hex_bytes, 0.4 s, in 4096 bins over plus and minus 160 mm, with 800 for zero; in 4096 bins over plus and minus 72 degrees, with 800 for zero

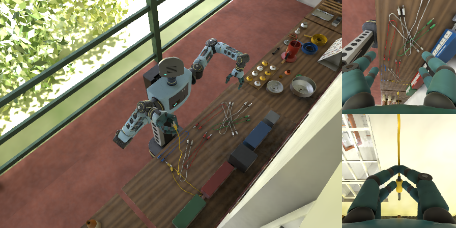R -28 1015 551, 70 -15 -69, 70 0 71, 0, tips 19 -5 131, 19 5 132, -19 12 131, -19 -12 131. L 413 1458 1170, -15 97 -21, 82 0 -57, 88, tips 19 52 131, 19 -52 131, -19 -52 131, -19 52 131. Base. Camera 2594, -4 85 53, 100 5 0

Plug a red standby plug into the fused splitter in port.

800800800800800800FFF80080080080080080080080080080080080080080080080080080035B800800800800800800800800800800800800800800800
